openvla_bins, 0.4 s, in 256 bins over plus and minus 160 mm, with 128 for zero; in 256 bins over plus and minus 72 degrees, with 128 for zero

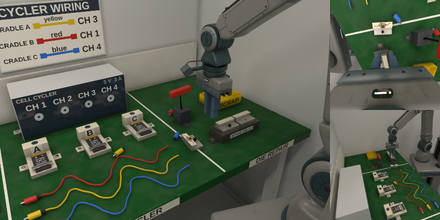R 138 5 816, 1 88 48, -45 -43 79, 22. Camera 489, -2 -88 -47

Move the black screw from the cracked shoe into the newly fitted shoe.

95 152 120 128 131 129 52
